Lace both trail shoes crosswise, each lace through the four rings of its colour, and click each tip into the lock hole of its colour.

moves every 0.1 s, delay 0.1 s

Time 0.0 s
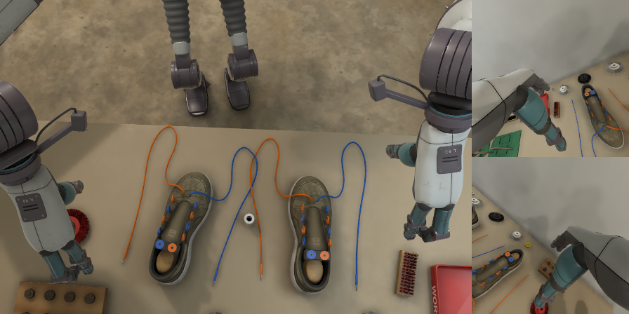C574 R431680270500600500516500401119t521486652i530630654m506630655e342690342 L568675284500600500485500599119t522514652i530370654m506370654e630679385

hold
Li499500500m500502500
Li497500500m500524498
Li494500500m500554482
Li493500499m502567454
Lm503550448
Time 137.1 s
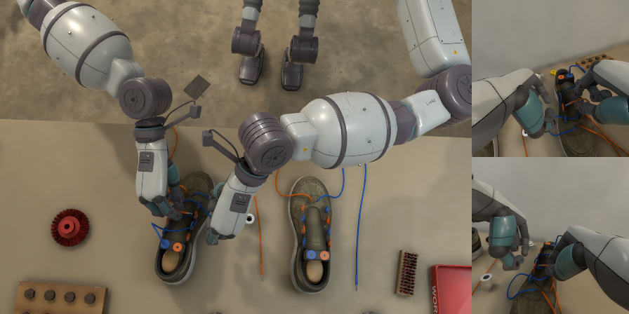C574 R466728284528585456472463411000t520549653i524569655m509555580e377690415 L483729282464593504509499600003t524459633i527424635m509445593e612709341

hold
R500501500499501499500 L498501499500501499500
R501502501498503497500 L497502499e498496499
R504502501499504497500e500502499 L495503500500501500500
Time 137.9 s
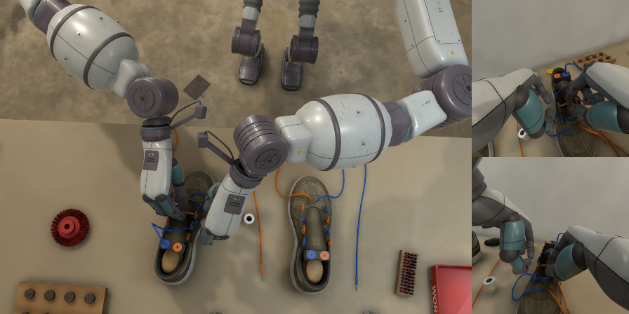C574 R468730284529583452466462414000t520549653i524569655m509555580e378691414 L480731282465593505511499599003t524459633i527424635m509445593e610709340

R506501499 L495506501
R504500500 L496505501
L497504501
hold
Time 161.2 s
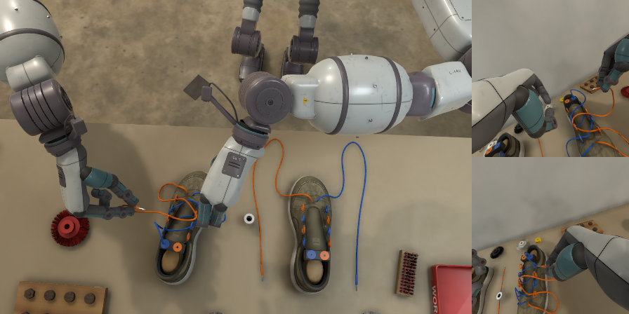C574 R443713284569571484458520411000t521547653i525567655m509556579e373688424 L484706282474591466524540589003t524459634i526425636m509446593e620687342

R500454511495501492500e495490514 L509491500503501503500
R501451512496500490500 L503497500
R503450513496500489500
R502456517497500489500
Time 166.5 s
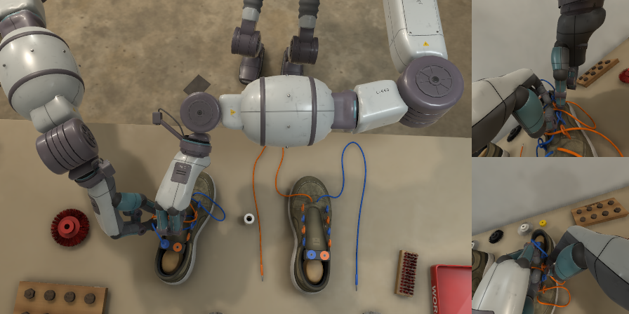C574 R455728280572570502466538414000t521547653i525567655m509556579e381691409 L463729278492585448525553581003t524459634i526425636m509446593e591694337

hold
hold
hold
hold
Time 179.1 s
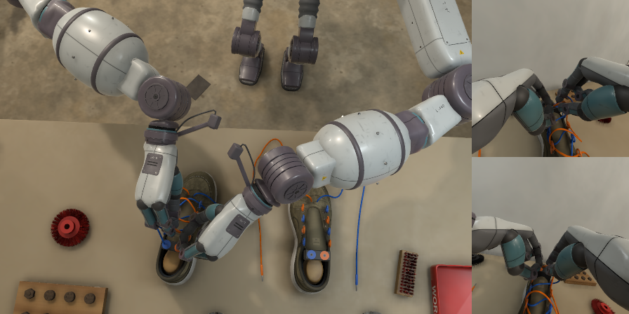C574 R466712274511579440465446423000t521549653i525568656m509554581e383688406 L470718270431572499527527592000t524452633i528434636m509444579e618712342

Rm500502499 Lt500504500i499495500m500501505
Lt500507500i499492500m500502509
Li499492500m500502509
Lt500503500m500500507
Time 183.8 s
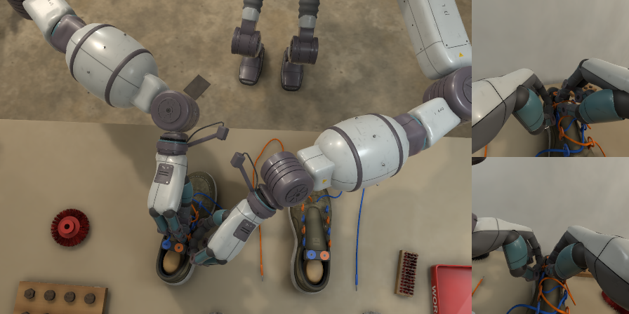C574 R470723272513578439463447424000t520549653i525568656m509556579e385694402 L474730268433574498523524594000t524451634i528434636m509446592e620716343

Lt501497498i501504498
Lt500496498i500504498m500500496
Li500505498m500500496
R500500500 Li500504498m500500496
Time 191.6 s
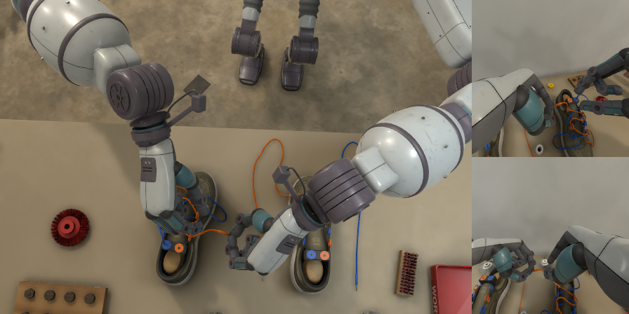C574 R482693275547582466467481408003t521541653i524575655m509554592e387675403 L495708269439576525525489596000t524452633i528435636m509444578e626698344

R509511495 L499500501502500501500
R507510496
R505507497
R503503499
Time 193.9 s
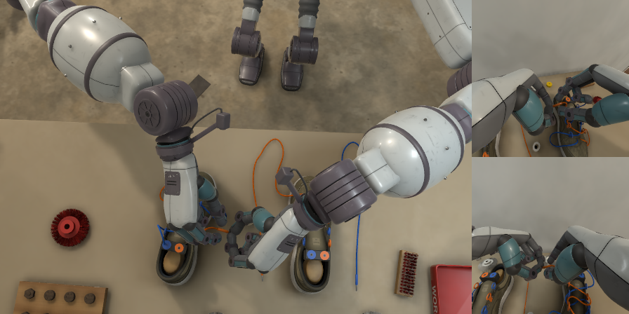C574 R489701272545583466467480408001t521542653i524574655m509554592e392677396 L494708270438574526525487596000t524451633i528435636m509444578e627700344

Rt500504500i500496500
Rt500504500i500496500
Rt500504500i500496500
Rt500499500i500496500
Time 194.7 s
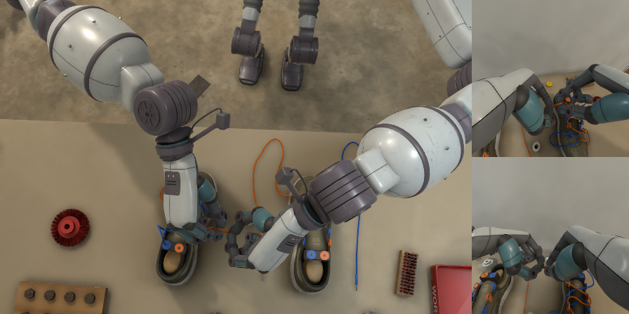C574 R489701272545583466467480408000t521547653i525568655m509554591e392677396 L494708270438574526525487596000t524451633i528435636m509444578e627700344

Rm500500496
Rm500500496
Rm500500496
Rm500500496
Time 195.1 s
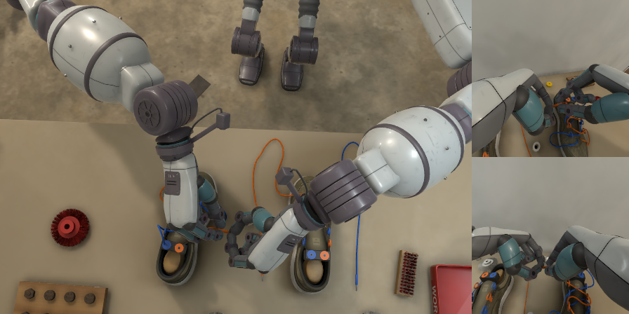C574 R489701272545583466467480408000t521548653i525568655m509554586e392677396 L494708270438574526525487596000t524451633i528435636m509444578e627700344

Lt502495497i501503498
Rm500500496 Lt500501500i500501500
Li500499500
hold
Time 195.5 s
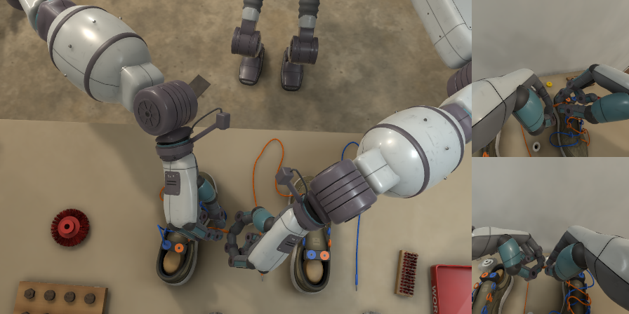C574 R489701272545583466467480408000t521548653i525568655m509554582e392677396 L494708270438574526525487596000t524452633i528435636m509444578e627700344

Rm500501498 Lt500501500i500498500
Lt500504500i499494500m500501506
Lt500508500i499491500m500503509
Lt500507500m500501510
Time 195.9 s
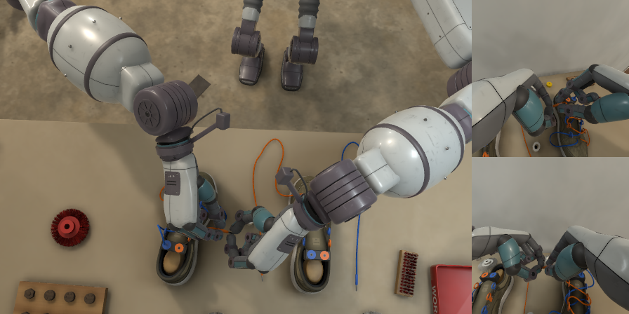C574 R489701272545583466467480408000t521548653i525568655m509555579e392677396 L494708270438574526525487596000t524455633i527431636m509445581e627700344

Lt500503500m499500508
Lm499499506
Li500499499
Lm500500502
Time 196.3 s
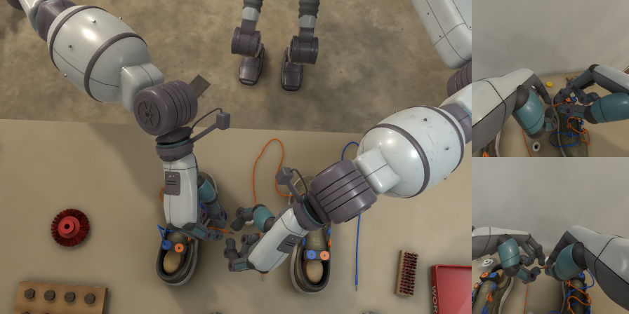C574 R489701272545583466467480408000t521548653i525568655m509555579e392677396 L494708270438574526525487596004t524459633i527425636m508445591e627700344

L501500500
L503499499e503496501
R499500500501500501500 L506499496
R497499499502500503500 L509499491
R495499496503502508500 L508501484
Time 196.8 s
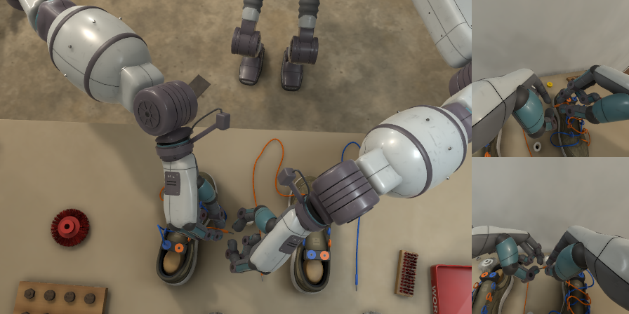C574 R489701272545583467467481408000t521548653i525568655m509555579e392677396 L496707269438574526525487596004t524459633i527424635m508446593e628699344

R492501494506504513500 L504502476
R489501492508504517500 L501503471501500500500
R487500490509505519500 L500505469
R487501491509505520500e528473483 L500504468e478499494
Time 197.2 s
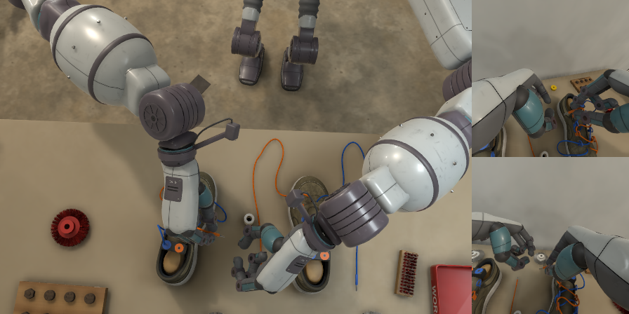C574 R485702269528592472466482408000t521548653i525568655m509555579e397671393 L498708260438574527525486596004t524459633i527424635m508446593e623699343

R488501491509505520500 L501504468500499501500e477498493
R488500491509505520500 L501503469e476497493
R488502491509505520500 L500504470500499500500e474497494
R488504492508504521500 L499502475500499500500e477496495
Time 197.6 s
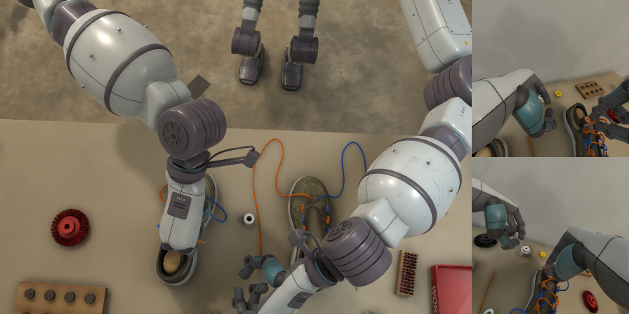C574 R478702266499599484464485408000t521548653i525568655m509555579e409660385 L498710246437573528526485596004t524459633i527424635m508446593e612699340

R489507494507503521500 L499502484500499500500
R491509497506502521500 L500501492
R493510499505501521500
R495511499504500518500
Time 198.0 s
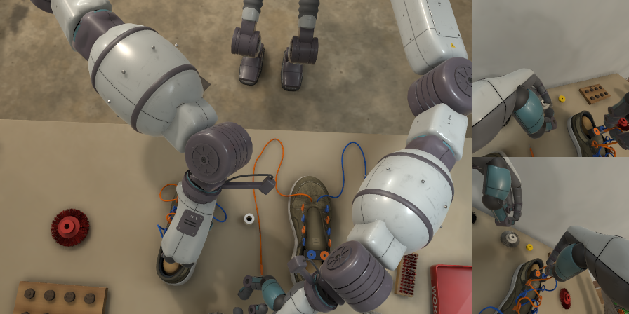C574 R471705264469595496465484408000t521548653i525568655m509555579e421655379 L497711238437572528525484596004t524459633i527424635m508446593e605698338

R497511500503500512500 L500501500
R497510500502500506500
R499507500
R499504500
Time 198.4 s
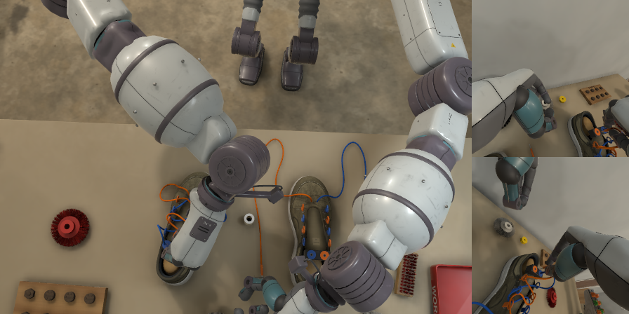C574 R469709264452588500467482407000t521548653i525568655m509555579e427654376 L498711238437573528525485596004t524459633i527424635m508446593e605698338

hold
hold
hold
R501501500499500501500
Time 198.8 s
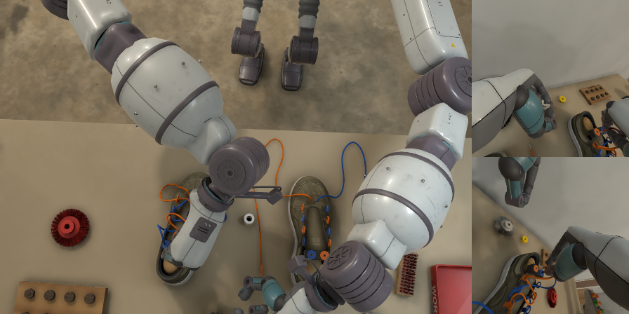C574 R469710264452588500468482407000t521548653i525568655m509555579e427655376 L498711238437573528525485596004t524459633i527424635m508446593e605698338

R501502499499500502500
R502502499499500503500
R503503499499500504500
R504505499499500504500
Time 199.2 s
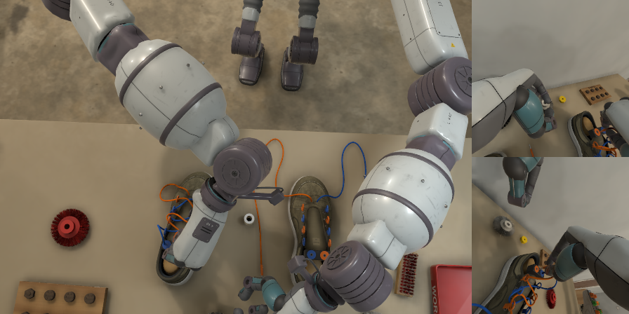C574 R469711264449586499468480407000t521548653i525568655m509555579e428655375 L498711238437573528525485596004t524459633i527424635m508446593e605698338

R503506499
R501506500
R499505500
R499505500
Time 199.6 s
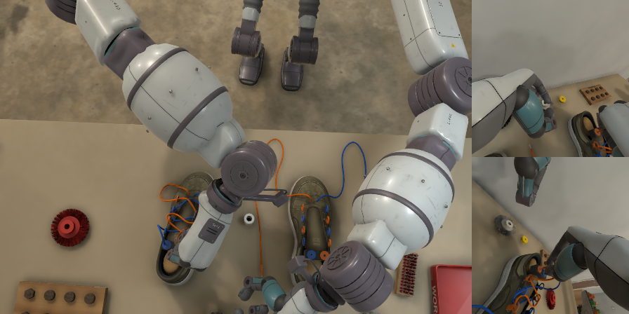C574 R470713263446584498469478407000t521548653i525568655m509555579e430655374 L498711238437573528525485596004t524459633i527424635m508446593e605698338

R500504500
hold
R500502500
L500500500
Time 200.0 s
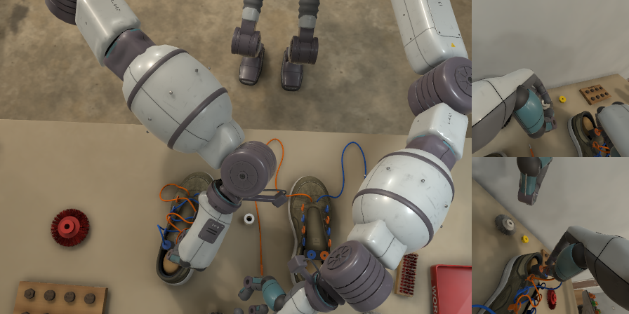C574 R470714263446584498469478407000t520548653i525568655m509555579e430656374 L498711238437573528525485596004t524459633i527424635m508446593e605698338

hold
hold
hold
hold
Rm500501499
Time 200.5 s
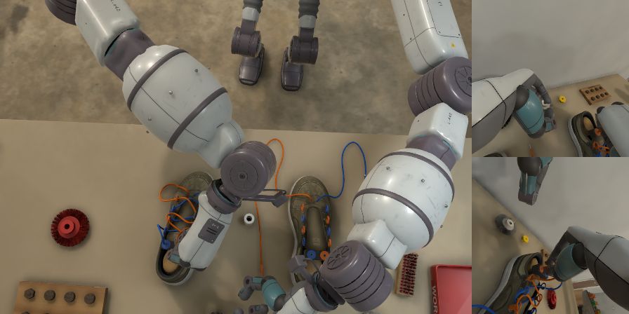C574 R470714263446584498469478407000t520548653i525568655m509555579e430656374 L498711238437573528525485596004t524459633i527424635m508446593e605698338

Rt502510497i501491496m500501501
Rt502502499i501498499m500500505
Rt501495500i499505500m500499512
Rt501493500i499506500m500499508
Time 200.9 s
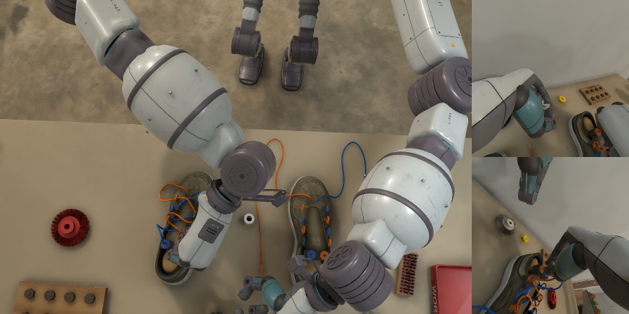C574 R470714263446584498469478407000t520548653i525568655m509556579e430656374 L498711238437573528525485596004t524459633i527424635m508446593e605698338

Rt501493500i499506500m499501508
Rt501496500m499500505
Rt500499500i500501500m500500503
Rm500499502
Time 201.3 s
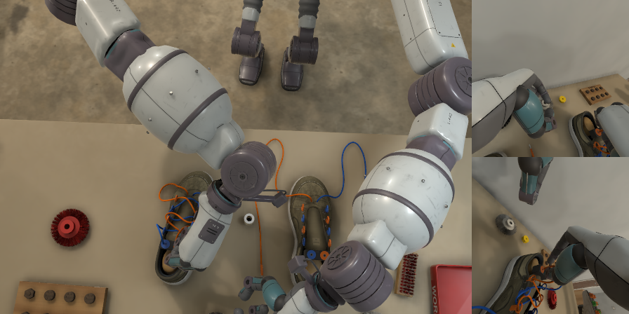C574 R470715263446584498469478407004t521541653i524575655m508555591e430656374 L498711238437573528525485596004t524459633i527424635m508446593e605698338

R502497500
R505493500
R508487500
R511481500
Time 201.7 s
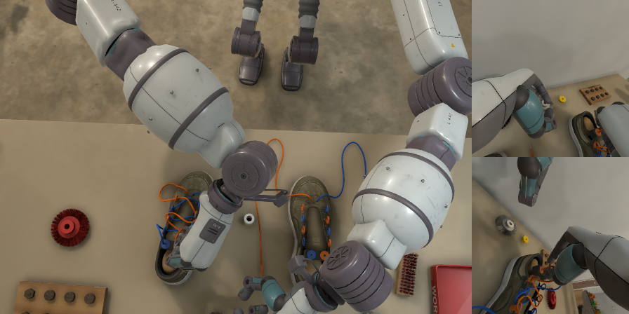C574 R471713263446584498469478407003t521541653i524575655m508554593e430655374 L498711238437573528525485596004t524459633i527424635m508446593e605698338

R506478503500499497500 L501496506499500500500
R497477507500497492500 L502492515497500499500
R481478512500495484500 L503487527494500498500
R468479516500493478500 L503481538492501498500e540495510
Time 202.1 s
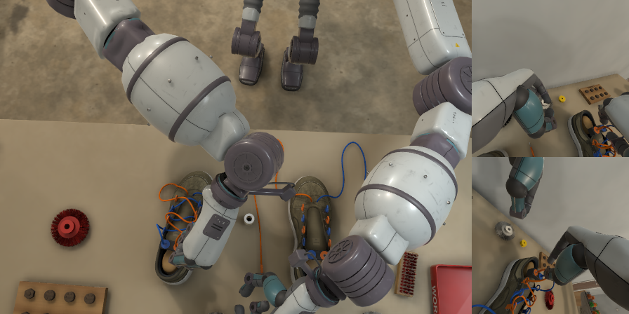C574 R473705264451587497470480407003t521541653i524575655m508554593e429652376 L498710240438574526524487596004t524459633i527424635m508446593e609698339

R460482518499493475500 L500480541491501496500e536489510
R458486519498493474500 L494482538492501493500e520483506
R457494518497494476500 L479489528493501487500e492475498
R456503517495496478500 L463495516494501480500e463464492
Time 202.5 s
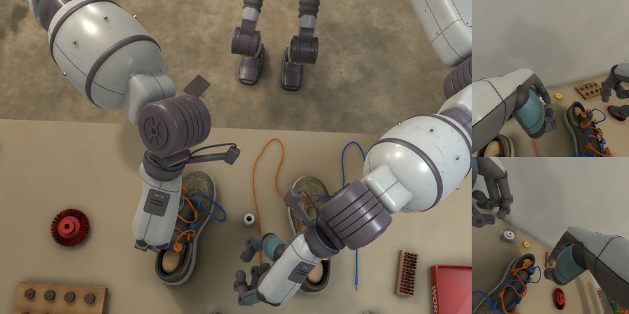C574 R460697272483598492474488404003t521541653i524575655m508554593e403657392 L499702257443580516524498597004t524459633i527424635m508446593e623694343

R455510516494497480500 L451498510495501475500
R454512517494497481500 L447498508495501473500
R458512517494498482500e463530546 L449501507496501473500
R462511515494498483500e470527542 L453503505496501475500e422467503
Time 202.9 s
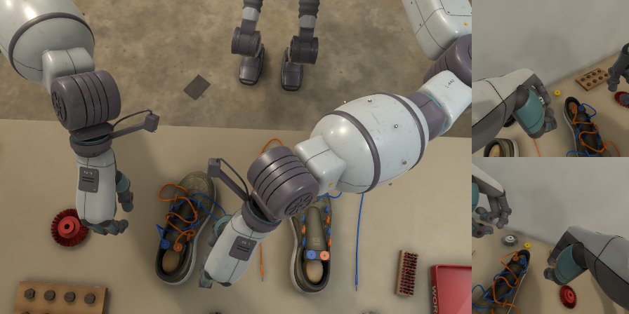C574 R443700279513598484476488404003t521541653i524575655m508554593e383670411 L482701262472596509525498597004t524459633i527424635m508446593e601678339

R472508511495499487500e479521532 L466508504496500481500e442479504
R484505506497499492500 L480512502497500489500
R495502502 L493515500499500495500
R501501499500500499500 L499512499
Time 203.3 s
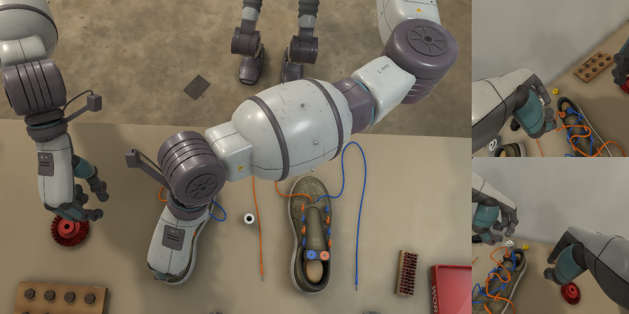C574 R431703283532592478476485404003t521541653i524575655m508554593e373678425 L467705264500600504525496597004t524459633i527424635m508446593e577670340

L501507500
hold
L499500501
hold
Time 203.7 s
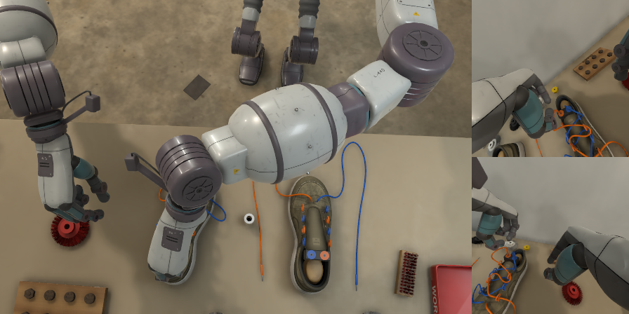C574 R431703283533592478476485404003t521541653i524575655m508554593e373679425 L468708264501600504525496597004t524459633i527424635m508446593e576672340

R500500500
L500501499500504500500
L500501499499509500500
L500502500499515500500
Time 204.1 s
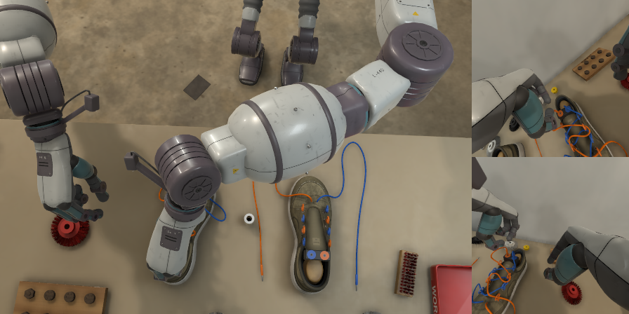C574 R431703283533592478476485404003t521541653i524575655m508554593e373679425 L467709264501600504527496596004t524459633i527424635m508446593e576672340

L500503500500520500500e511509498
L499505500500519500500
L499507499500513500500
L500509500500507500500
